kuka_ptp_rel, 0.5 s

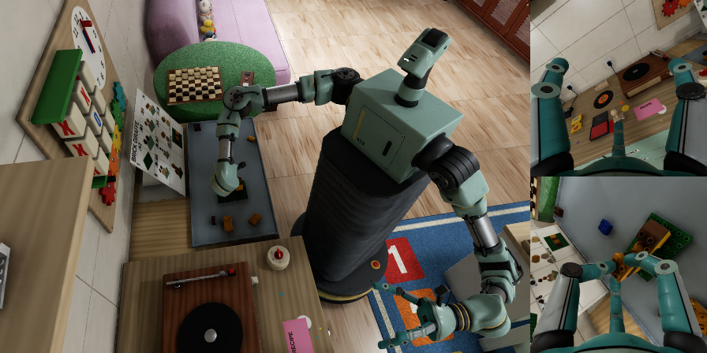R joints 85 32 -113 85 125 -129 34, 487 -352 121, -25 -59 -77, 30 71 -64, 21, tips 0 -13 142, 20 5 144, -20 6 144. L joints -16 45 39 122 -91 55 -141, 449 379 348, 84 -53 -7, -53 -85 3, 142, tips 0 82 147, 71 -41 147, -71 -41 147. Torso joints 369. Base. Camera 802 335 1138, -36 -47 -80, -82 57 3

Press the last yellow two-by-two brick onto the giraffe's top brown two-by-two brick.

R: PTP_REL {A1 -0.87, A2 -0.50, A3 -0.10, A4 -0.90, A5 -0.72, A6 0.25, A7 -0.19}
R: GRIP(6.1)
